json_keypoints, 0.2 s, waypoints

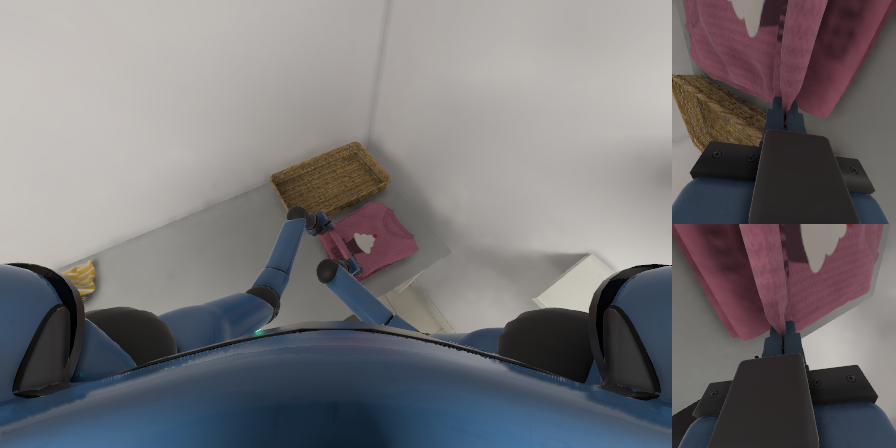R 374 -83 898, 27 -47 -84, 42 -72 55, 8. L 566 29 898, 27 -46 -84, -42 73 -54, 8. Base. Head 0 60. Camera 97 0 1745, 50 0 -87, 0 -100 0
{"right": {"points": [340.9, -26.4, 998.4, 367.8, -73.3, 890.4, 379.4, -93.2, 905.4]}, "left": {"points": [533.5, 85.0, 999.4, 560.2, 39.5, 890.7, 572.0, 19.4, 905.6]}, "base": [0.0, 0.0, 0.000], "head": [0.002, 1.048]}

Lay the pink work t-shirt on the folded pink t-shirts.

{"right": {"points": [333.2, -12.4, 987.2, 358.4, -56.6, 877.8, 369.5, -75.6, 891.0]}, "left": {"points": [525.4, 99.4, 988.0, 550.9, 55.6, 878.6, 561.5, 37.5, 891.1]}, "base": [0.0, 0.1, 0.000]}
